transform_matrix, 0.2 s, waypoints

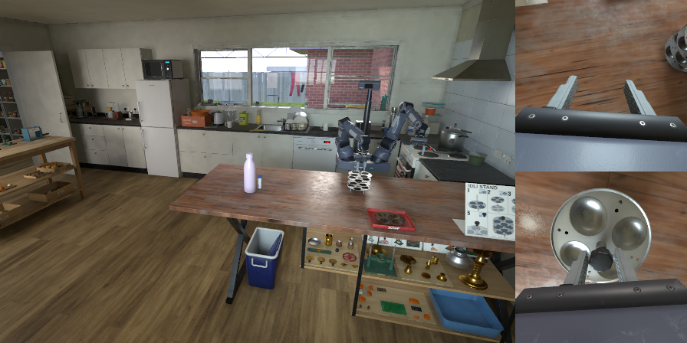R 603 -111 175, 0 0 -100, -21 98 0, 39. L 512 291 295, 57 -19 -80, -31 -95 0, 70. Base. Camera 2734 -516 894, -92 -17 -34, -18 98 0
right matrix: -0.977 -0.212 0.001 0.603 -0.212 0.977 0.001 -0.111 -0.001 0.001 -1.000 0.175; gripper: 0.039
left matrix: 0.760 -0.310 0.571 0.512 -0.246 -0.951 -0.188 0.291 0.602 0.002 -0.799 0.295; gripper: 0.070
base: 0.000 0.000 0.000

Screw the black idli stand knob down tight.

right matrix: -0.758 -0.653 -0.001 0.602 -0.653 0.758 0.001 -0.110 0.000 0.001 -1.000 0.175
